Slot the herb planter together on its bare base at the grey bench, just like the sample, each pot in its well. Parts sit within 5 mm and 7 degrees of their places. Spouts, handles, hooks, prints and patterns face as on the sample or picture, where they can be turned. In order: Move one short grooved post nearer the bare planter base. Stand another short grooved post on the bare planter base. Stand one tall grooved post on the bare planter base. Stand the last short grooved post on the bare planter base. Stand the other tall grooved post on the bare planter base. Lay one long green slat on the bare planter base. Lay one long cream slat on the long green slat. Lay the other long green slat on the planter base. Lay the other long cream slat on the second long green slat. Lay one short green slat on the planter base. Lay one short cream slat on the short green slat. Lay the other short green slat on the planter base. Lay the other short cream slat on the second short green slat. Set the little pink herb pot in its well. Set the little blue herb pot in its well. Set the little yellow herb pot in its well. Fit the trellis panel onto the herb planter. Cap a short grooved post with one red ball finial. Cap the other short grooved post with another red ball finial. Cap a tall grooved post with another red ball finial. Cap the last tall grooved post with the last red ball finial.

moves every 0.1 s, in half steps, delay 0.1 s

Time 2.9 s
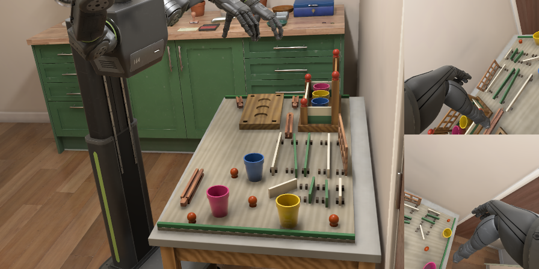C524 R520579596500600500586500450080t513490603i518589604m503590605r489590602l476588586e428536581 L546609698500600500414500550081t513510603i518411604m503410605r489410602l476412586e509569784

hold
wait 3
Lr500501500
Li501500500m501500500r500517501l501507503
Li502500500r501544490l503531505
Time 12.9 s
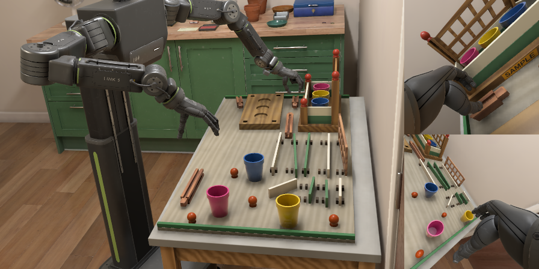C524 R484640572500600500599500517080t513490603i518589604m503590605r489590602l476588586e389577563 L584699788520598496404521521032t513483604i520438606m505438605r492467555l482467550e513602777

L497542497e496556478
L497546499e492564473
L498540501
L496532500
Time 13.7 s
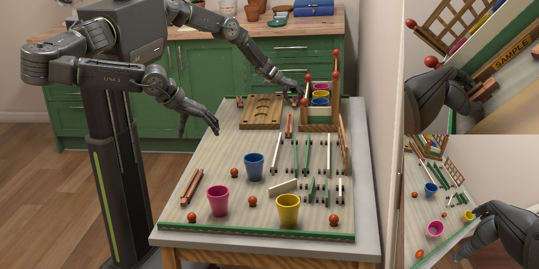C524 R484640572500600500599500517080t513490603i518589604m503590605r489590602l476588586e389577563 L584709788520598495404521521032t513483604i520438606m505438605r492467555l482467550e511617771

Lt500495501i498505500m498506500
Lt501492501i498508501m498509501
Li499508500m498509500
Lt501492499i499509499m499510499
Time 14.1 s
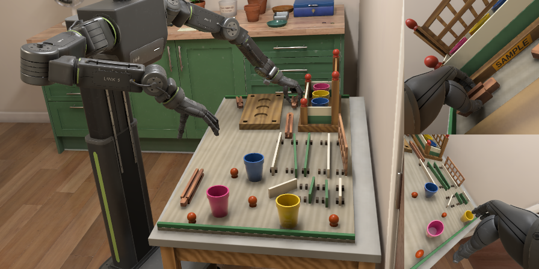C524 R484640572500600500599500517080t513490603i518589604m503590605r489590602l476588586e389577563 L584709788520598495404521521025t513480605i518442607m504442607r492467555l482467550e511617771

Lt501487498i499512498m500511498
Lt502482496i500512498m500512497
Lt502478494i500512497
Lt502476493m501511496
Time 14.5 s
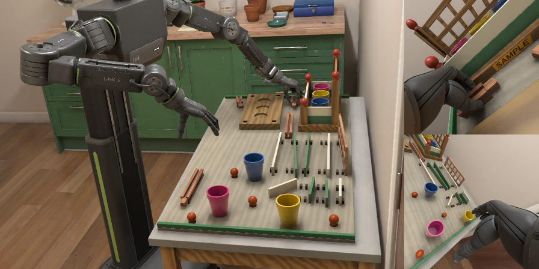C524 R484640572500600500599500517080t513490603i518589604m503590605r489590602l476588586e389577563 L584709788520598496404521521023t513481606i518445607m502445607r492467555l482467550e511616771

Lt502474492
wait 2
L498490501500498500500
L498478501
L498460501e495448542
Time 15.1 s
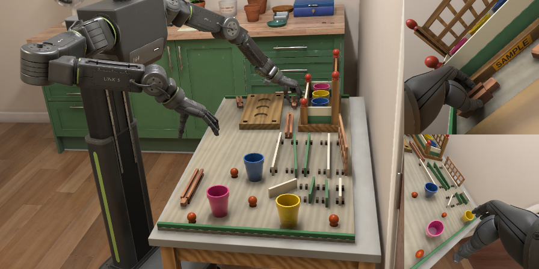C524 R484640572500600500599500517080t513490603i518589604m503590605r489590602l476588586e389577563 L583709788520598496404520521023t514480606i518444607m503445608r492467555l482467550e511616771

L496448500
L497446499
L497454499
L497472499
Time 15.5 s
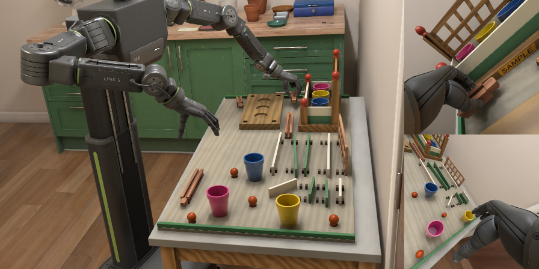C524 R484639572500600500599500517080t513490603i518589604m503590605r489590602l476588586e389577563 L584702788520598496404521520023t514480606i518444607m503445608r492467555l482467550e510606779

hold
L499494498
hold
hold
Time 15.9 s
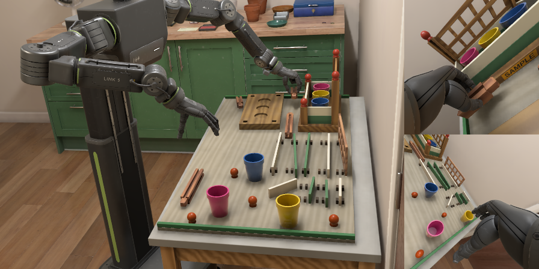C524 R484640572500600500599500517080t513490603i518589604m503590605r489590602l476588586e389577563 L584698788520598496404520520023t514480606i518444607m503445608r492467555l482467550e509602781

L478490495
L453480489500502500500
L421472477
L398468470501504502500
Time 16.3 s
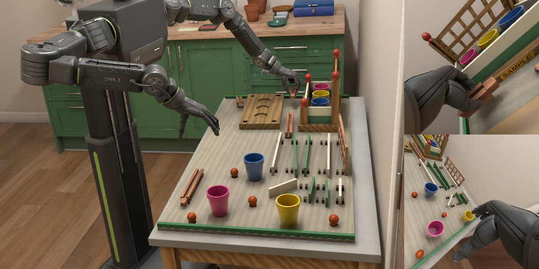C524 R484640572500600500599500517080t513490603i518589604m503590605r489590602l476588586e389577563 L581697787520598496404520520023t514480606i518444607m503445608r492467555l482467550e507600784

L382472464
L376480461499504503500
L373490460499504503500
L374496461
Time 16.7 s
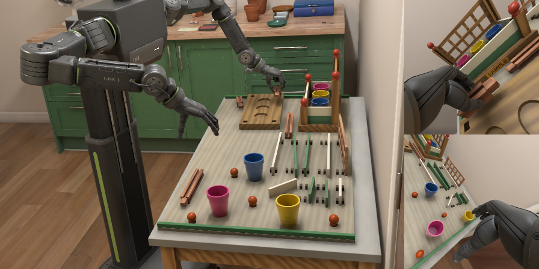C524 R484639572500600500599500517080t513490603i518589604m503590605r489590602l476588586e389577563 L562692782519598496404520522023t514480606i518444607m503445608r492467555l482467550e497589794

L372502462502504504500
L373506464
L373514464
L376522465499502503500
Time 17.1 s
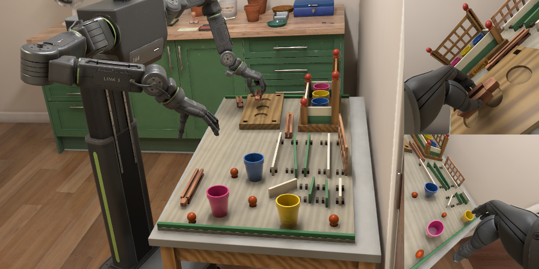C524 R484640572500600500599500517080t513490603i518589604m503590605r489590602l476588586e389577563 L540692775518598497405518524023t514480606i518444607m503445608r492467555l482467550e492583798

L380536465500504504500
L391546469
L411548475
L434542482501502502500
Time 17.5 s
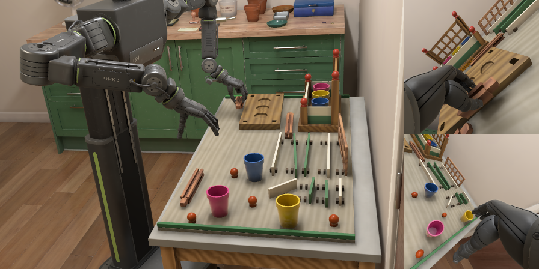C524 R484640572500600500599500517080t513490603i518589604m503590605r489590602l476588586e389577563 L519698769517599497405517526023t514480606i518444607m503445608r492467555l482467550e494588796

L463526491
L483512497
hold
hold
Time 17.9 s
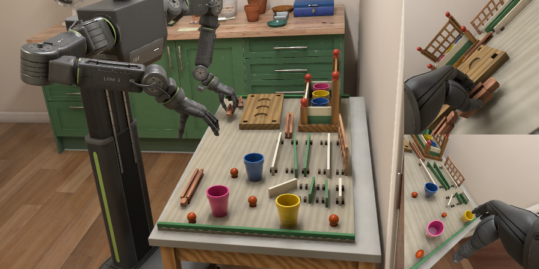C524 R484640572500600500599500517080t513490603i518589604m503590605r489590602l476588586e389577563 L510704767516599497405516526023t514480606i518444607m503445608r492467555l482467550e497595793

L498498501
L498500501
L498514501501500502500
L500526500
L500530500503498501500
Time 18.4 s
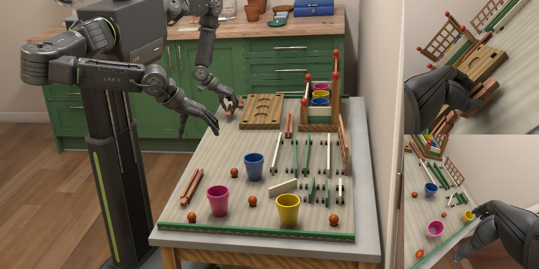C524 R484640572500600500599500517080t513490603i518589604m503590605r489590602l476588586e389577563 L510705767516599497405516526023t514480606i518444607m503445608r492467555l482467550e498596793

L500524500e501524493
L498514501
L498506501500500500500
hold
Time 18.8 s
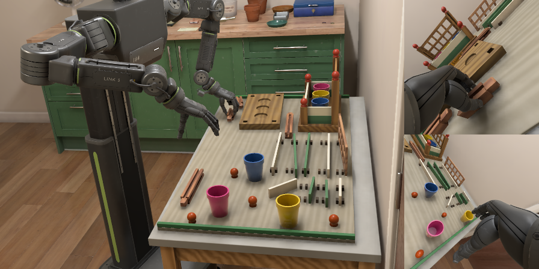C524 R484640572500600500599500517080t513490603i518589604m503590605r489590602l476588586e389577563 L511709767515599498405515526023t514480606i518444607m503445608r492467555l482467550e498600792

hold
hold
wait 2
Lt499497499i500506498m500506498
Lt500499500i500501500m500501500
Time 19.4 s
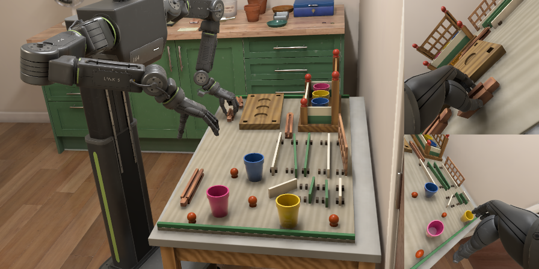C524 R484640572500600500599500517080t513490603i518589604m503590605r489590602l476588586e389577563 L511709767515599498405515526023t514480606i518444607m503445608r492467555l482467550e498600792

Lt500501500i500499500m500499500
Li500497500m500498500
Lt500501500i499497500m500497500
Lt500502500i499497500m500497500
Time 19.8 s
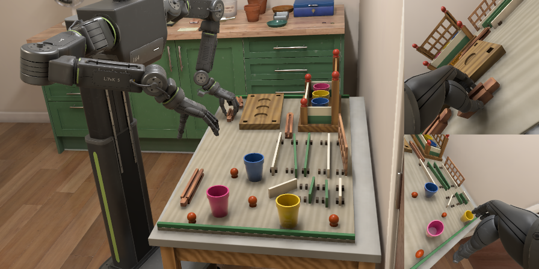C524 R484640572500600500599500517080t513490603i518589604m503590605r489590602l476588586e389577563 L511709767515599498405515526028t514483606i518442607m502443608r492467555l482467550e498600792

Lt500506499i500493499m501492499
Lt499508499i501490499m502490498
Lt499505499i502493499
Lt499501499m502497498
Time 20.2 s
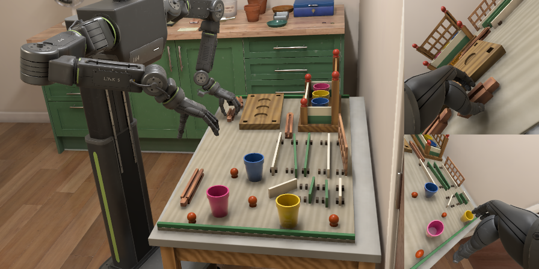C524 R484640572500600500599500517080t513490603i518589604m503590605r489590602l476588586e389577563 L511709767515599498405515526042t513489605i518434606m504435606r492467555l482467550e498600792

Li501500499m501500499
hold
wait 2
L498480501
L498458501
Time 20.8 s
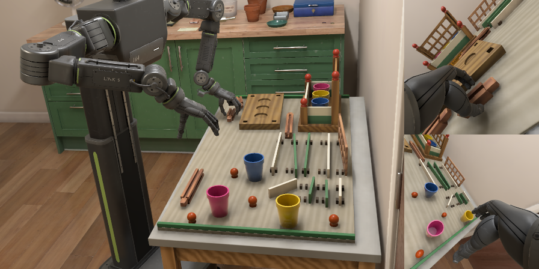C524 R484640572500600500599500517080t513490603i518589604m503590605r489590602l476588586e389577563 L511709767515599498405515526043t513488604i520433605m505433605r492467555l482467550e498599792

L498428501
L498412501
L498414501
L498432501
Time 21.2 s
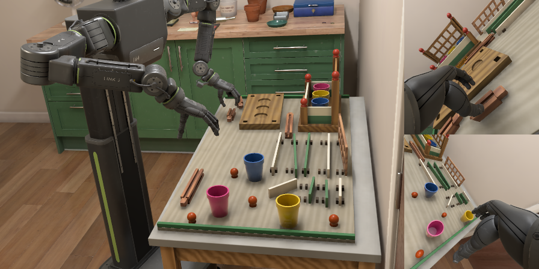C524 R484640572500600500599500517080t513490603i518589604m503590605r489590602l476588586e389577563 L511695767515599499405515526043t513488604i520433605m505433605r492467555l482467550e493586797

L498460501
hold
L500494500
L498498501
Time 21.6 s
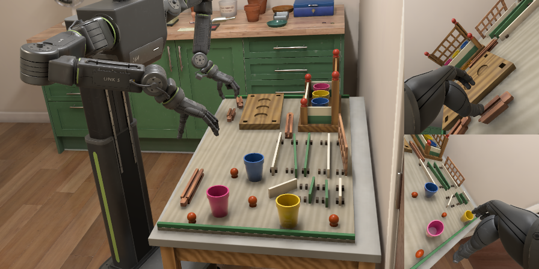C524 R484640572500600500599500517080t513490603i518589604m503590605r489590602l476588586e390577563 L510690767515599498405515526043t513488604i520433605m505433605r492467555l482467550e491581798

hold
hold
hold
B499502500
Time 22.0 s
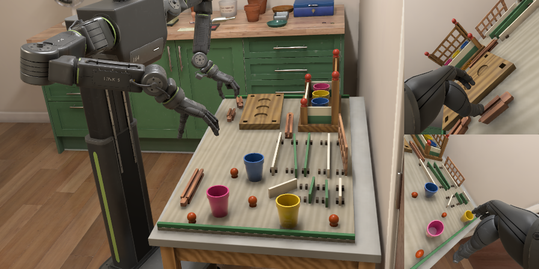C524 R484640572500600500599500517080t513490603i518589604m503590605r489590602l476588586e389577563 L510690767515599498405515526043t513488604i520433605m505433605r492467555l482467550e491580798

B495510500
B490521500
B485531499
B481540499
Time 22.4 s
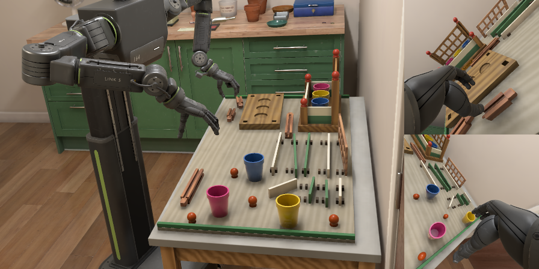C524 R484640579500600501599500517080t513490603i518589604m503590605r489590602l476588586e390577571 L511689774515599499405515526043t513488604i520433605m505433605r492467555l482467550e492580806

B478549499
B475555500
B473558500
B471560499
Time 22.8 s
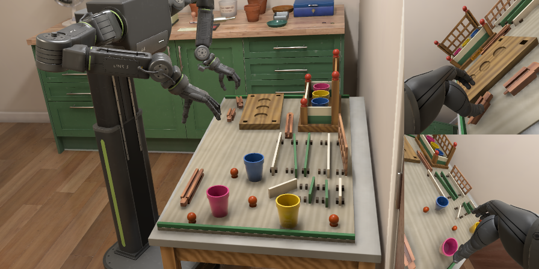C524 R487640605500600500599500517080t513490603i518589604m503590605r489590602l476588586e392577596 L514690800515599498405515526043t513488604i520433605m505433605r492467555l482467550e494580831

B472560499
B473557499
B475553499
B478547499
